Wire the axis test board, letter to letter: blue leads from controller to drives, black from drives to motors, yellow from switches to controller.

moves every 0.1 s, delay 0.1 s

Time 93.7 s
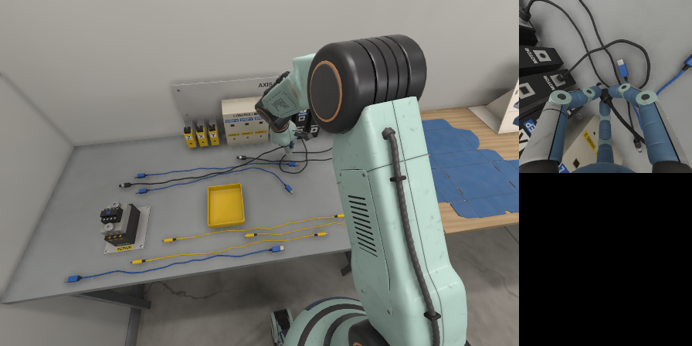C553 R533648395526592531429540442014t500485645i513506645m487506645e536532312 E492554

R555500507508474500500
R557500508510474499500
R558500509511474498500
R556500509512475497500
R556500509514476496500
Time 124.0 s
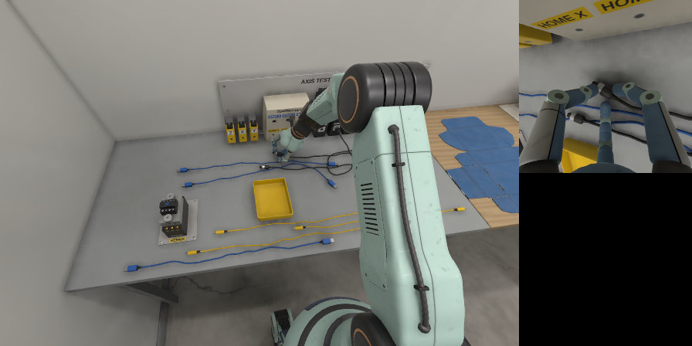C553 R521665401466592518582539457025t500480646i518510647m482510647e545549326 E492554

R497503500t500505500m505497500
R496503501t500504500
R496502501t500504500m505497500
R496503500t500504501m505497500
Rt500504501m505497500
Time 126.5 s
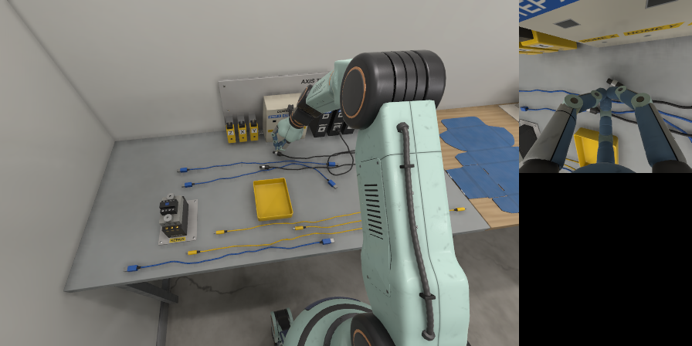C553 R518654402466592518582539457000t500494647i508505647m493505648e544543322 E492554

R509504494
R512505493t500491500i508504500m492505500
R512506493
R511505493
R508504495
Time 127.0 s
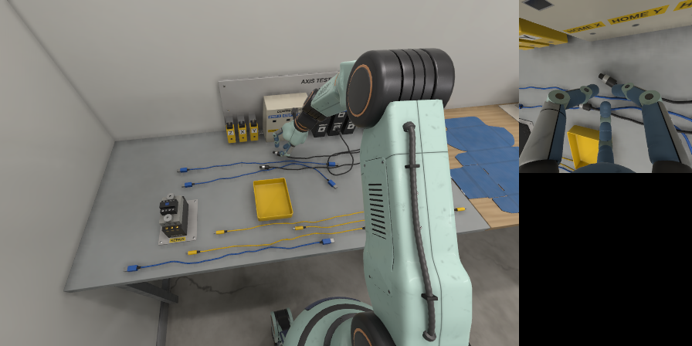C553 R523656399466592518582539457024t500480647i517510646m483510646e547542321 E492554

hold
hold
R500500500
hold
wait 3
R498504503500501500500
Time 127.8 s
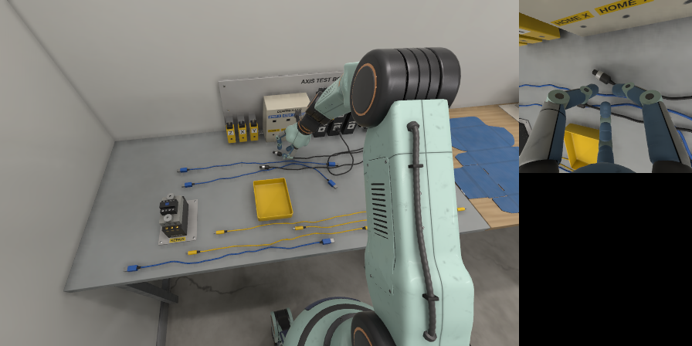C553 R525657398466592518582539457025t500480647i518510646m482510646e547542321 E492554

R495508507500502500500
R494512507500503500500
R494513506500503500500
R496512504
R497509502
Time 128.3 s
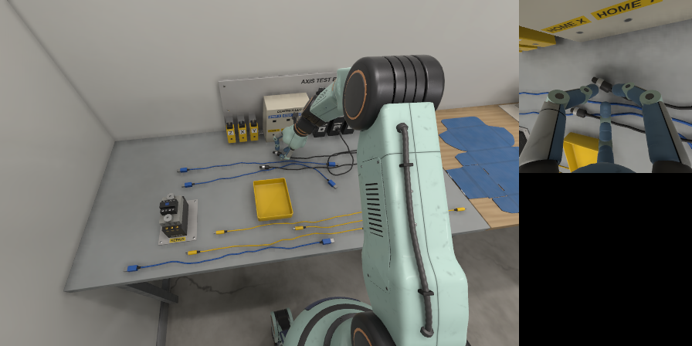C553 R522662401466592519580538454025t500480647i518510646m482510646e546547324 E492554

R498507501
R499505500
hold
hold
hold
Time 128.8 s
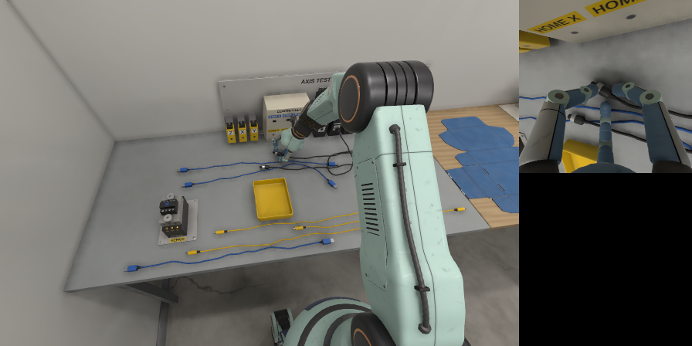C553 R522665401466592519580539454025t500479647i518510646m482510646e545548325 E492554

R499502501
R497503502
R495503502
R495503502500500500500
R496502501
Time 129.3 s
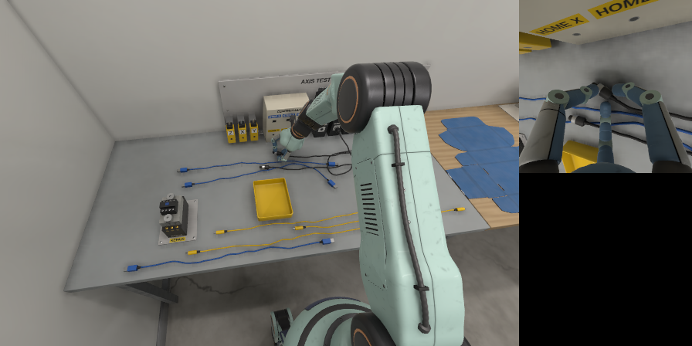C553 R521665402466592519580539454025t500480646i518510646m482510646e544549326 E492554

R497502501i496498500m504498500
R497502501
R496502501i498499500m504497500
Ri501501500m504497500
R497502501m504497500
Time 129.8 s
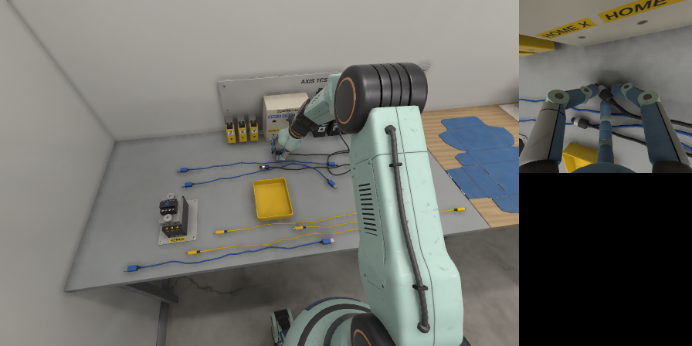C553 R519665402466592520580539454021t500480646i516509647m486508647e544549326 E492554

Rt500501500i497498499m502499499
Rt500504499i491495496m505498497
R499502500t500505498i490494495m505497496
R499501500t500505498m506497497
R499499500t500506498i491494496m507496496
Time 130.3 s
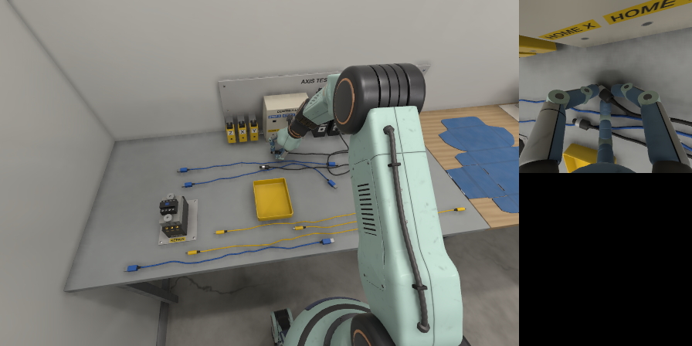C553 R518665403466592520580539454019t500481646i516509646m487507646e544549326 E492554

R500497500t500506498i490494496m509496496
R500494500t500507497i489494495m510496495
R500492500i489494495
R500489500
R500487500m511496495
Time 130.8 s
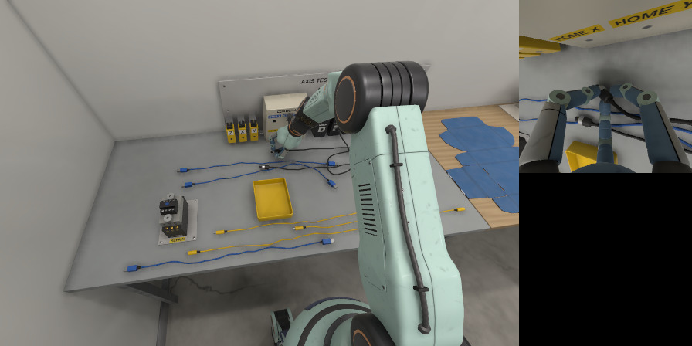C553 R518662403466592519580539454016t500483645i515508646m487506646e544547324 E492554

R500485500
R500484500t500505498
R500486500
R500490500
R500495500
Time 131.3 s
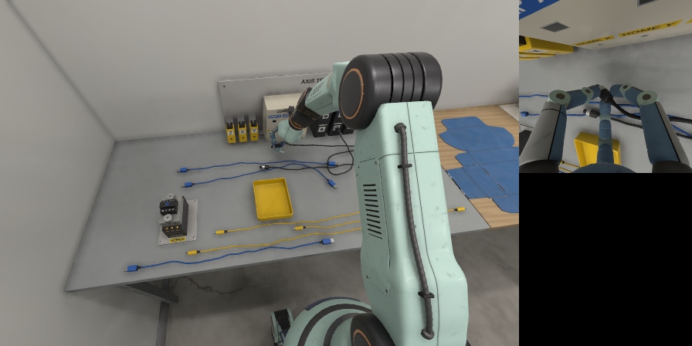C553 R518655403466592519580539454016t500483645i515508646m488506646e544543322 E492554

hold
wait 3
R501500500i488495494 B500501500
R502500500 B500502500
R503500500 B500503500
R503500501 B500504500
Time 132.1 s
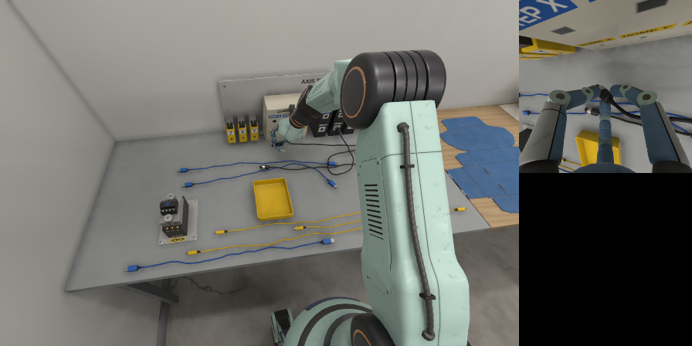C553 R519654403466592519580539454016t500483645i515508646m487506646e544543322 E492554

R504500501m512497494 B500505500
R505500501 B500505500
R506500501 B500506500
R507500501 B500507500
R507500501 B500507500
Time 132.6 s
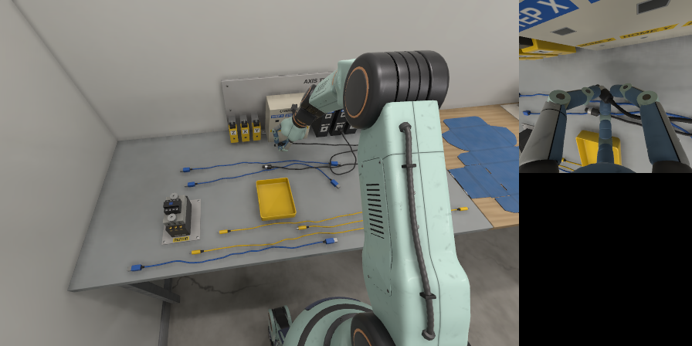C553 R522654403466592519580539454016t500483645i515508646m488507646e545543322 E492554

R508500501 B500508500
R509500501 B500509500
R509500502 B500510500
R509500502 B500510500
R511500502 B500511500
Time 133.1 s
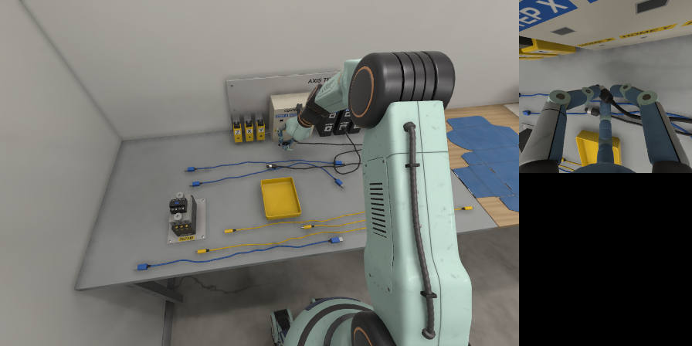C553 R527654404466592519580539454016t500483645i515508646m488507646e548544322 E492554

R512500501 B500511500
R512500501 B499512500
R512500502 B499513500
R513500502 B500513500
R514500502 B500514500
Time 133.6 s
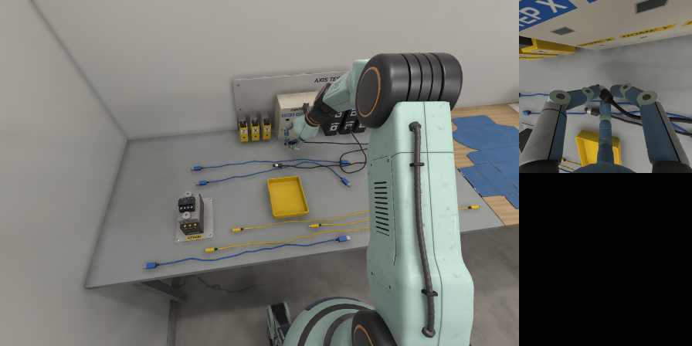C553 R533654405466592519580539454016t500483645i515508646m488507646e551544323 E492554

R514500503t500504499i487496494 B500515500
R514500502 B500515501
R515500502 B500515501
R515500503i488496494 B500515500
R516500503 B500515500
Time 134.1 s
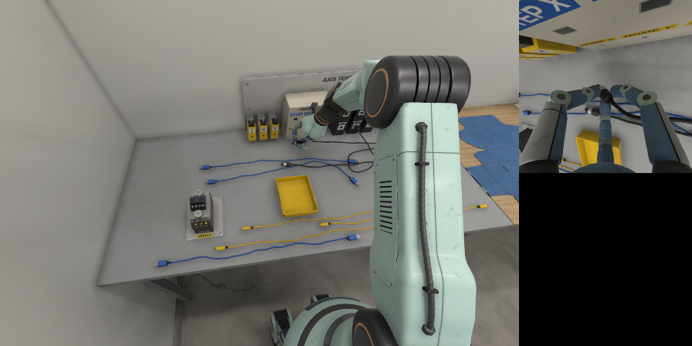C553 R541654406466592519580539454016t500483645i514509646m488507646e555546324 E492554

R516500503i488495494 B500516500
R515500502m513497494 B500517500
R516500502 B500517500
R516500503 B500517500
R517500503 B499517500
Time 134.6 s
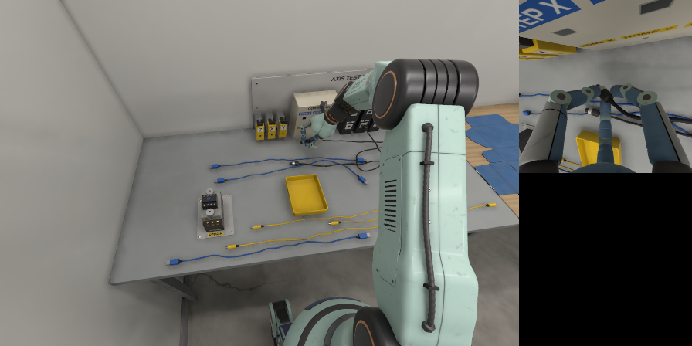C553 R550654408466592519580539454016t500483645i515508646m488507646e559547324 E492554

R518500503 B499517500
R517499503i488496495 B500517500
R517500503 B500517500
R517501503 B500518500
R516500502i487495494 B500517500
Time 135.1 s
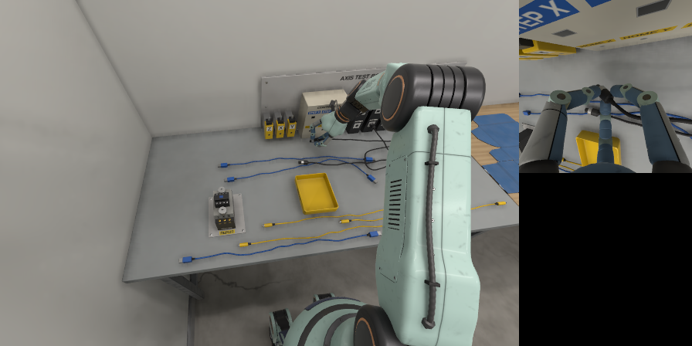C553 R560654409466592519580539454016t500483645i515509647m488507646e564550325 E492554

R516499502 B500517500
R517500503 B500517500
R517501503 B500517500
R517500503 B500517500
R516500503 B500516500
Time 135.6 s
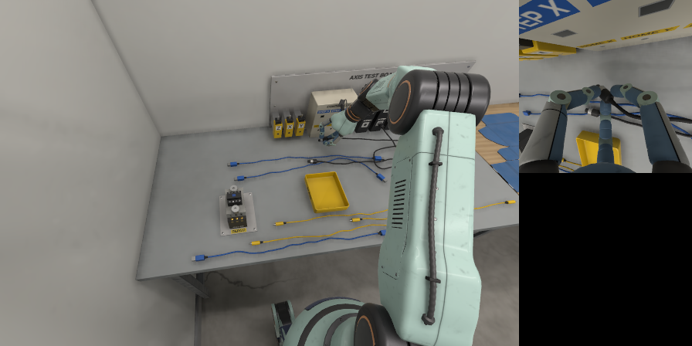C553 R569654411466592519580539454016t500483645i515509647m488507646e569553326 E492554

R516500503 B499516500
R516500502 B499516500
R515499502t500503499 B500516501
R514500502 B500515501
R514501503 B500515500
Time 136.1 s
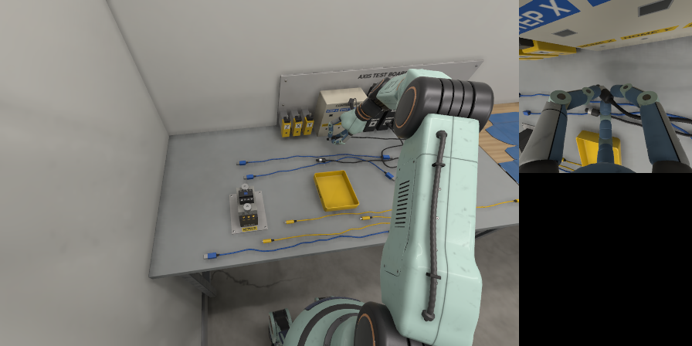C553 R578654412466592519580539454016t500483646i515509647m488507646e573556327 E492554

R515500503 B500514500
R514499502 B500514500
R514500502 B500514500
R512501502 B500513500
R511500503 B500512500
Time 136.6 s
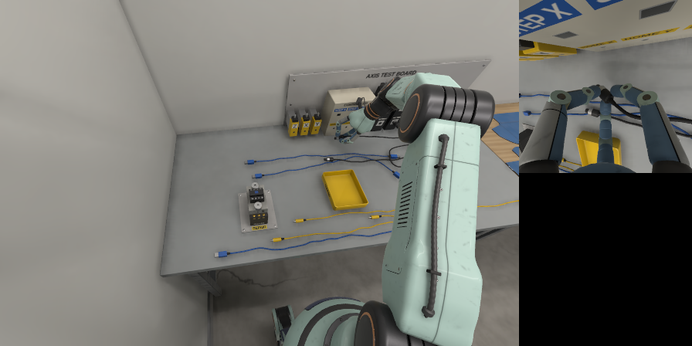C553 R585654413466592519580539454016t500483646i515509646m488507646e577560327 E492554

R512500502 B500512500
R512500501 B500511500
R511500502 B500511500
R510500502 B500510500
R509500501 B500509500
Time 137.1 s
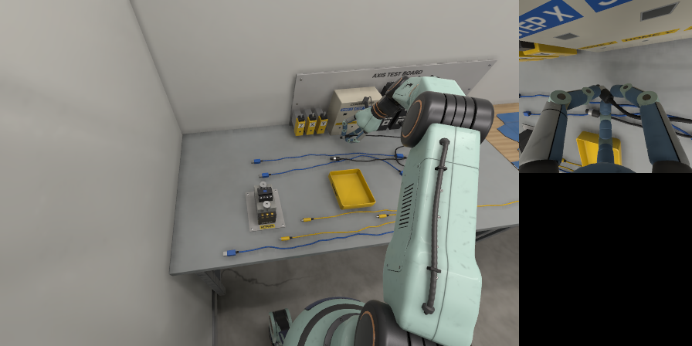C553 R592654414466592519580539454016t500483646i515509646m488507646e581564328 E492554

R508500501 B500508500
R508500502m513497494 B499508500
R507500501 B499507500
R506500501 B500507500
R505500501i487496494 B500506500
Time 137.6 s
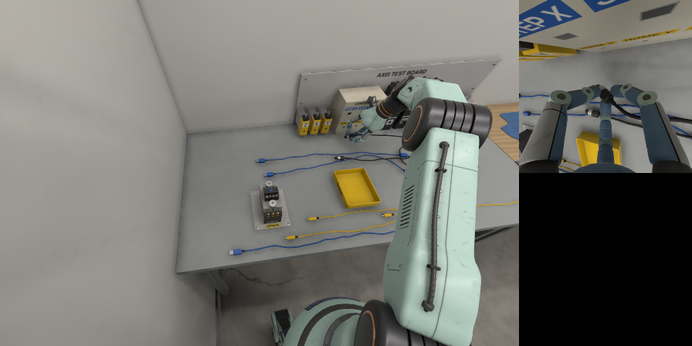C553 R596654415466592519580539454016t500483646i515509647m488507646e583567328 E492554

R504500501 B500505500
R503499500 B500504500
R504500500 B500503500
B500502500
R502500501
